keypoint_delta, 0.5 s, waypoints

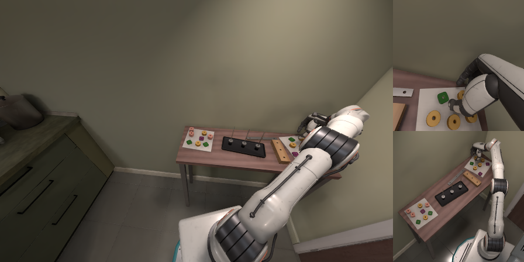R 691 610 625, -17 98 7, 40 0 92, 27, tips 21 33 177, 22 100 178, 9 61 105, -14 58 93, -30 55 84. Base. Camera 683, 0 69 73, 100 0 0

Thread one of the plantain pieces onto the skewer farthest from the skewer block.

R542514501499500506508500502t500500500i500500500m500500500r500500499l500500500 B500500500
